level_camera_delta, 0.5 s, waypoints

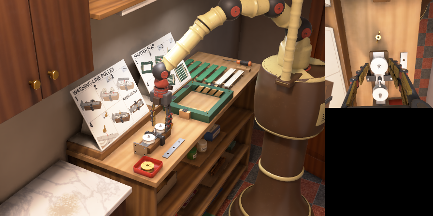R 2 1077 1777, 0 100 0, 87 0 -49, 65. Base. Camera 1148, 0 49 87, 100 -1 0

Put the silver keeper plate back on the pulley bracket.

R530461452500500500479 B500500500
